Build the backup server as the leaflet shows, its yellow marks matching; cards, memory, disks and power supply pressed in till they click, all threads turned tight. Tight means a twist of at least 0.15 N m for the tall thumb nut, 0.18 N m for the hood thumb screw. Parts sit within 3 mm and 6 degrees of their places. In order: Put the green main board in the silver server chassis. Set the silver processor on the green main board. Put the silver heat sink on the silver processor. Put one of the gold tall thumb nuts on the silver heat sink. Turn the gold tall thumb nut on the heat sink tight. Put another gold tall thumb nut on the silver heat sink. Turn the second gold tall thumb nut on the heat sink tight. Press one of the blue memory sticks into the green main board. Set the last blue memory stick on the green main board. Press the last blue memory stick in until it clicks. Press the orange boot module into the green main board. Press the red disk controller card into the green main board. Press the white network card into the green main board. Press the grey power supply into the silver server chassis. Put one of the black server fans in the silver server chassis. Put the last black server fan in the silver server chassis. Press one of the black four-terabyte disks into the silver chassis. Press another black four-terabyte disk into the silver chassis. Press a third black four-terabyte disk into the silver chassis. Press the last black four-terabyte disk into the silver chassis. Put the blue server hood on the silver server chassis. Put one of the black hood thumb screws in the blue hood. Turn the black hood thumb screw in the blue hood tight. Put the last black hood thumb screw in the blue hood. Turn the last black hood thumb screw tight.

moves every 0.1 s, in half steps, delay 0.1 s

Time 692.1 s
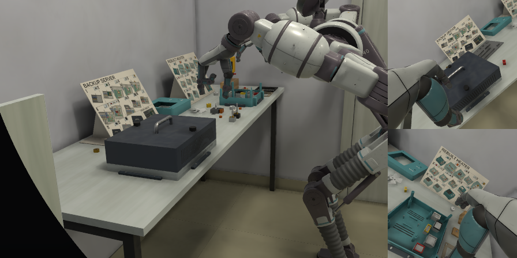C516 R584574851501600500408501539119t521472643i530644645m506645645e723513851 L514563582497600502584504445045t521487653i522397655m509446592e632556529

done
